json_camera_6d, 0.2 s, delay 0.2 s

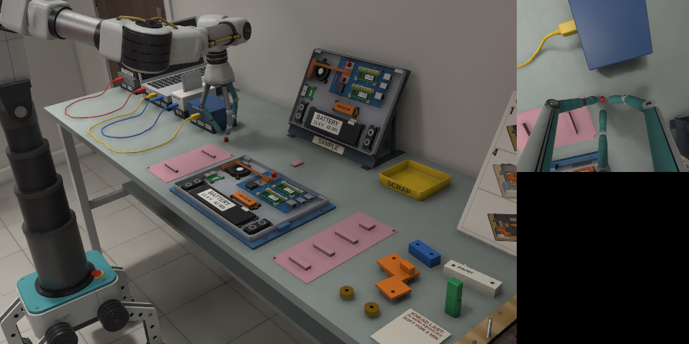R -97 -126 1655, 8 89 46, 99 -1 -16, 24, tips 0 -18 199, 16 9 200, -16 9 200. Base. Camera 680, -8 -88 -46
{"arm": {"position": [-0.097, -0.126, 1.655], "rotation": [0.140, -0.464, 0.875, 0.987, -0.006, -0.161], "gripper": 0.024, "thumb": [0.000, -0.018, 0.199], "index": [0.016, 0.009, 0.200], "middle": [-0.016, 0.009, 0.200]}, "base": [0.000, 0.000, 0.000]}

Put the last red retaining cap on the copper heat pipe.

{"arm": {"position": [-0.096, -0.104, 1.665], "rotation": [0.141, -0.459, 0.877, 0.986, -0.011, -0.164], "gripper": 0.024, "thumb": [0.000, -0.018, 0.199], "index": [0.015, 0.009, 0.199], "middle": [-0.015, 0.009, 0.200]}, "base": [0.000, 0.000, 0.000]}
